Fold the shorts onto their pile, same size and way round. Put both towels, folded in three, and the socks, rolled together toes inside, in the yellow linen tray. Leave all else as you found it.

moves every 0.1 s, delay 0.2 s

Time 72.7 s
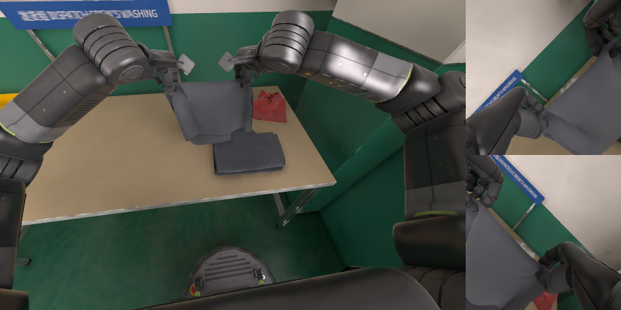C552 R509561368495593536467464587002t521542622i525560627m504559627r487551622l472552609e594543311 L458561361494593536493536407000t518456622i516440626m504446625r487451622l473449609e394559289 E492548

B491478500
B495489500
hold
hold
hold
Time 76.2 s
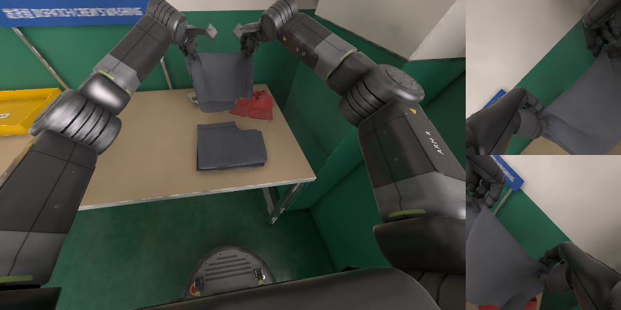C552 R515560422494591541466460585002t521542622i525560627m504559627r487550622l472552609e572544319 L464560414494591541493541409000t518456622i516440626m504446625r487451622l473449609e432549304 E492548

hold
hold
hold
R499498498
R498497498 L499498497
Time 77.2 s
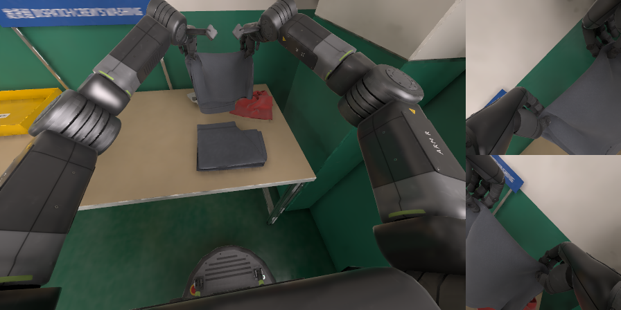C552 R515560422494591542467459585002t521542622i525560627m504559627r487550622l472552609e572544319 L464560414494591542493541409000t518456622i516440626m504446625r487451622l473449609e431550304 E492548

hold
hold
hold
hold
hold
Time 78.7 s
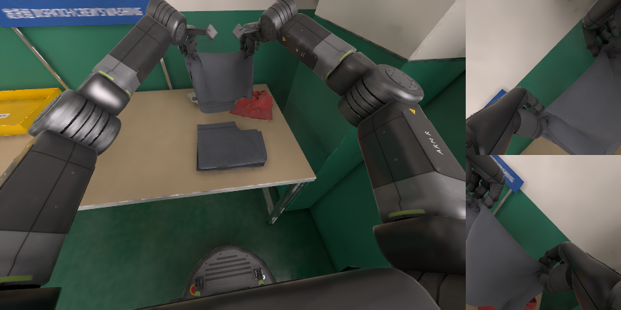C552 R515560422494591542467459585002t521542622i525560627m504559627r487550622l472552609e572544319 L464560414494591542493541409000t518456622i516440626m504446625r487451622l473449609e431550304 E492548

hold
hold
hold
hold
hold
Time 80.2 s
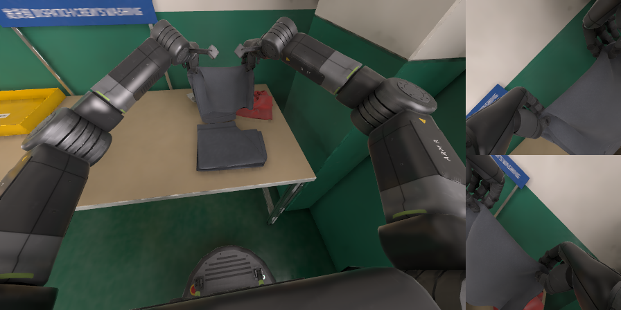C552 R516570414494591540467460586002t521542622i526560627m504559627r487550622l472552609e581549317 L466570406495591541492540409000t518456622i516440626m504446625r487451622l473449609e422558302 E492548

R502513481 L502514481498500500500
R502513480498499500500 L502513481
R503513480 L502513480498500500500
R503512480499500499500 L502513480
R502513479498500499500 L502513479498500499500
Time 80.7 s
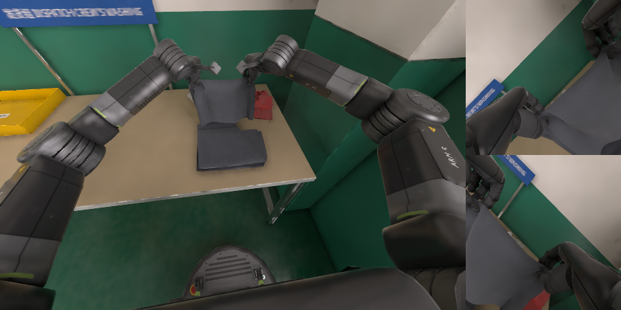C552 R518578405494592538466463586002t521542622i526560627m504559627r487550622l472552609e589553314 L467578397494592538492538408000t518456622i516440626m504446625r487451622l473449609e416564299 E492548

R502512480 L502512480
R502512480 L502512480
R502513479499500500500 L502513480499500500500
R502513479498500500500 L502513480498500500500
R502513480 L503512480498500500500e493506495
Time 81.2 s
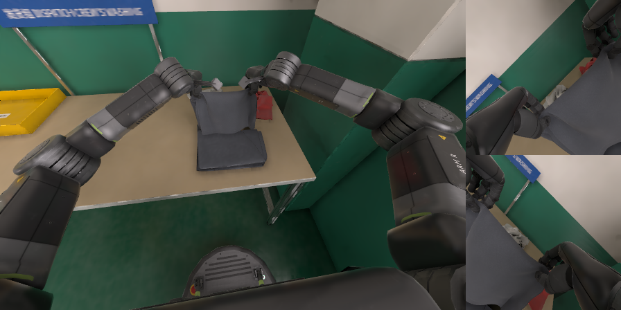C552 R519585395495593536466464587002t521542622i525560627m504559627r487550622l472552609e595556311 L468585387495593536493536407000t518456622i516440626m504446625r487451622l473449609e411570296 E492548

R502513481498500500500 L502513480498500500500e492506494
R502513481 L502513480
R502512481498500499500 L502513481498500500500
R503514480498500499500 L502513480
R502513480 L502513481498500499500
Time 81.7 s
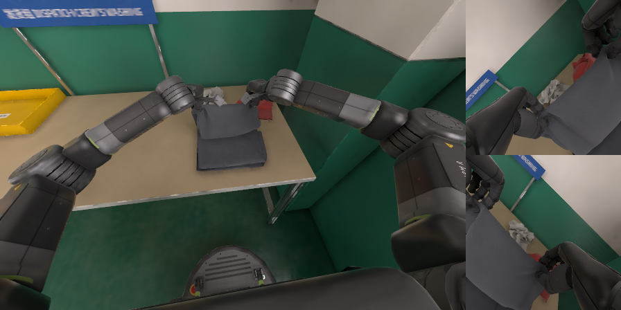C552 R520592385494594533466467588002t521542622i525560627m504559627r487550622l472552609e600560308 L470592378495594534493534406000t518456622i516440626m504446625r487451622l473449609e407574293 E492548

R502513481498500500500t499526487 L502514481498500499500
R502513481 L502513481498500500500
R502513481498500500500 L502513480498500500500
R503513480498500499500 L502514480498500500500
R502513480 L503513481498500500500
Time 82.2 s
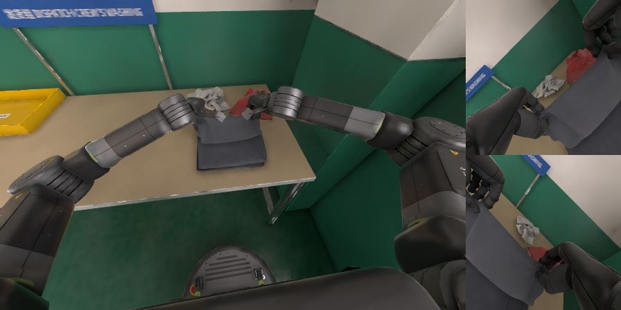C552 R522600376495595530466470589002t521542622i525560627m504559627r487550622l472552609e604563305 L471600369496595531493531405000t518457622i516440626m504446625r487451622l473449609e404579290 E492548

R502512483498500500500 L502512483498500500500e496505495
R502511485498500500500 L501510485e496503496
R501508488i494478491 L501508488499500499500
R500505491 L501505491
R500501495m501488494 L500501495499500500500
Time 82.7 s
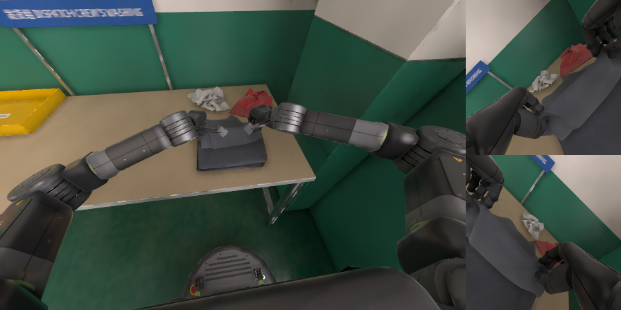C552 R523607367496596528466473590002t521542622i525560627m504558627r487550622l472552609e608566302 L472607360496596528493528404000t518457622i516441626m504446625r487451622l473449609e402583287 E492548

hold
L499499499
hold
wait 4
R500501495 L500501495
R501504491 L500504490
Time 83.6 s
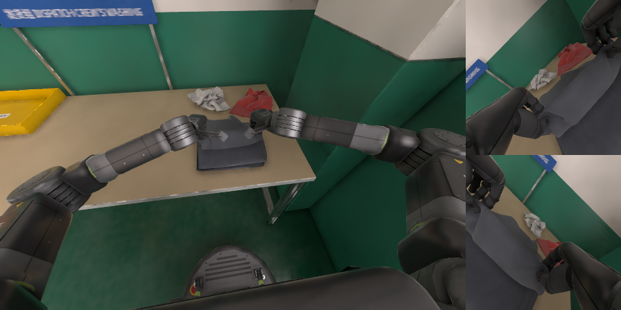C552 R523608365496596527466473590001t519542622i517561627m504557626r487550622l472552609e608566301 L473608358496596527492527404000t518457622i516441626m504446625r487451622l473449609e402584287 E492548

R502508486499500500500 L501508485
R503510483 L502511482499499500500
R503511480499500499500 L502512480
R503512480 L502512480
R503512481 L502513480499500500500
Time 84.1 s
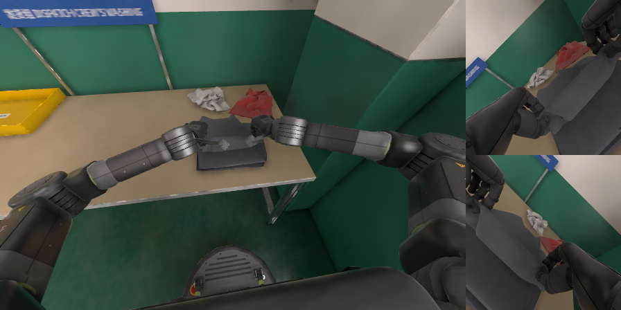C552 R524612359495596526465474590001t519542622i517561627m504557626r487550622l472552609e610568299 L474612352496596527493526404000t518457622i516440626m504446625r487451622l473449609e401586285 E492548

R502513481 L502513481
R502512482 L501512482
R502510485 L501510485e497505494
R502507488499501500500 L501508488e498503496
R501505491 L501505491e499502498
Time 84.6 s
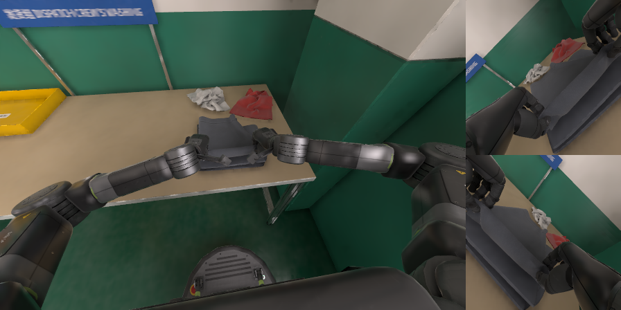C552 R525618351496596526465474590001t519542622i517561627m504557626r487550622l472552609e613571296 L475618344496597526493525404000t518457622i516440626m504446625r487451622l473449609e401591281 E492548

hold
hold
R500499499
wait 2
R499499497499500500500 L498500497499500500500
R498499496 L497500496498500499500
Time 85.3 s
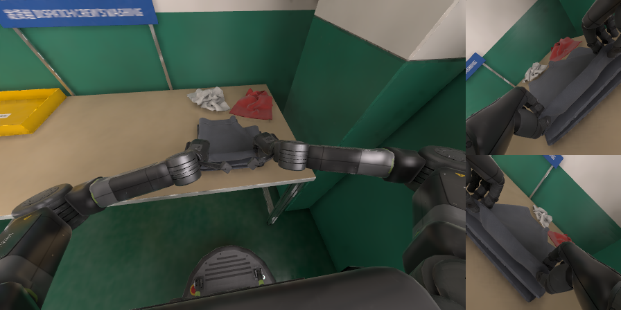C552 R526621348496597525466475591001t519542622i517561627m504557626r487550622l472552609e613572295 L475621340496597526493525404000t519457622i516441626m504446625r487451622l473449609e400592280 E492548

R497499496498499499500 L496500496498500499500
R497500496498500499500 L496500496498500500500
R498500497 L497500496498500500500
hold
hold
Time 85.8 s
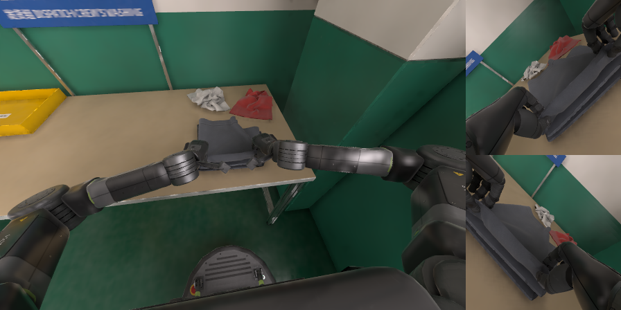C552 R525622346497597523465478591001t519542622i517561627m504557626r487550622l472552609e613572295 L474622339497597523493523403000t519457622i516441626m504446625r487451622l473449609e399592280 E492548

Lm501509495
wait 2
R500499498499500500500t499518492i503482494m501495497r500505501l499504501 L500499498t499483492i504518493m500504497r500495501l498495501
R500498497t497495500i504501499m500510500r499517501l498517502 L500499497499499500500t497506501i504500499m500493500r500486501l496483502
R500498496498500500500t496472503i503514500m500524500r499528501l499527501 L500499495t496529503i503484500m500472502r499471501l500474501
R499498495t496467502i501520499r500528499l501527499 L501498495498500499500t495535502i502475499m500477500r500470499l501474500
R499498495498500499500t498470500i501521499r501517499 L501498495t497532500i502475498m500483499r501480498l502483499
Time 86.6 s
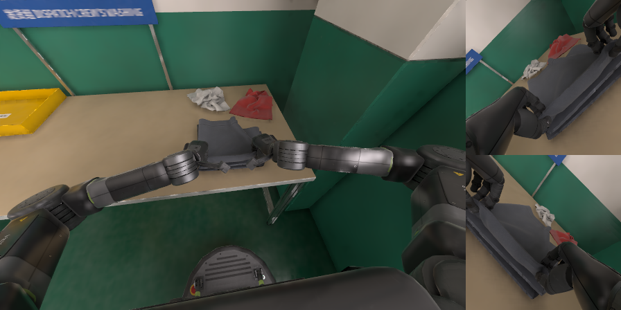C552 R525622346497598522465479591007t518539623i520562626m504562626r487560623l470562611e613572295 L474622338496598521494521402004t519460623i519439626m504442625r487442623l470439611e399592280 E492548

R500498496498500499500t499487499m500508499r501509498l502510498 L500498496498500500500t499513499i501488499m500491498r501491498l501489498
R500498496t500497499 L500498496498500500500t500503500m500494500r501496499
R500498495498500500500t500501500 L500498496t500498500r500498500l501496499
R500498495498500500500r500501500 L501498496498500499500i500501500
R500498495498500500500 L500498495
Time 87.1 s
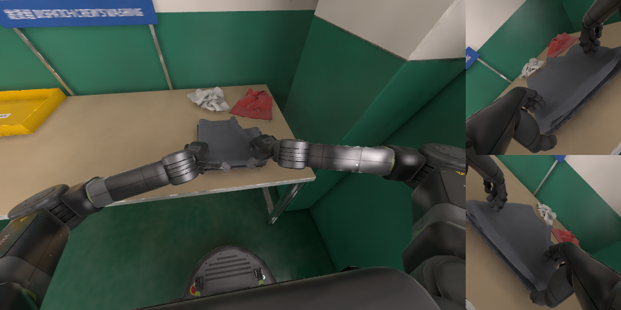C552 R525621344498598518465482592061t515508624i521584625m504584625r487584621l473586609e613571296 L474621336497598518494518402062t515492624i521415625m504416625r488416621l472414609e399592280 E492548

R500498496 L500498496498500500500
R500498496498500499500 L500499495498500500500
R500498496 L500498496
R499498495498500500500 L500498496499500500500
R500498495498500500500 L500498496498500500500
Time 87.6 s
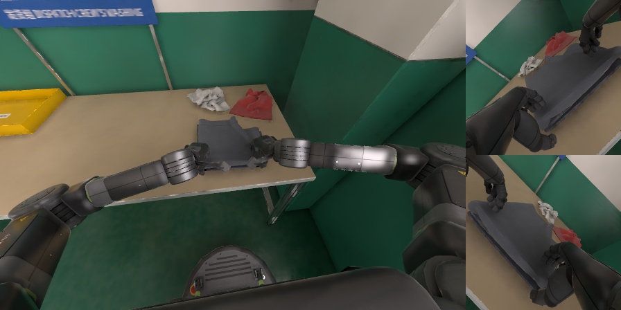C552 R526621342498599515465486593060t515509624i521585625m504584625r487585621l473587609e613571296 L475621334498599515494515401060t515491624i521416625m504416625r487415622l473413609e399592280 E492548

R500498496498500500500 L501498495
L500499496499500499500
hold
L499499499
hold
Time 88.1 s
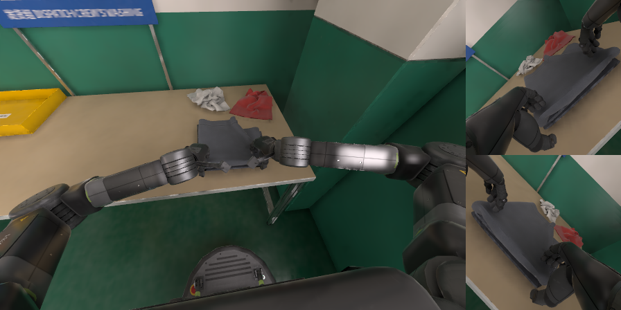C552 R526621340498599512465488593060t515509624i521585625m504584625r487585621l473587609e613570296 L475621333498599513494513401060t515491624i521416625m504416625r487415622l473413609e399592280 E492548

R500499498
hold
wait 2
L500499500
hold
hold
